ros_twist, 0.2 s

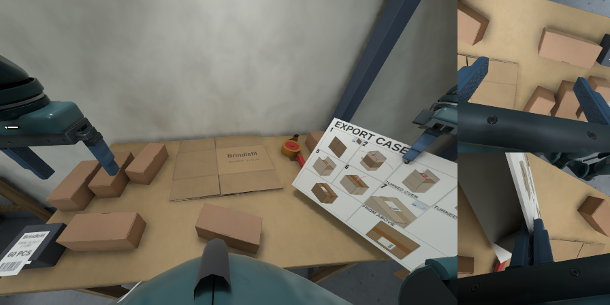R 384 -517 323, -22 34 -92, -54 74 40, 3. L 326 259 390, 0 0 -100, 0 100 0, 110. Base. Head -4 41. Camera 113 -6 600, 75 -5 -66, -7 -100 0

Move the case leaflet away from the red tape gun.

right_twist: {linear: {x: -0.063, y: -0.158, z: -0.082}, angular: {x: 0.17, y: 0.06, z: -1.24}}
right_gripper: {position: 0.001}
left_twist: {linear: {x: 0.000, y: 0.000, z: 0.000}, angular: {x: 0.00, y: 0.00, z: 0.00}}
left_gripper: {position: 0.110}
cmd_vel: {linear: {x: 0.000, y: 0.000}, angular: {z: 0.00}}
head: {pan: 0.00, tilt: 0.00}
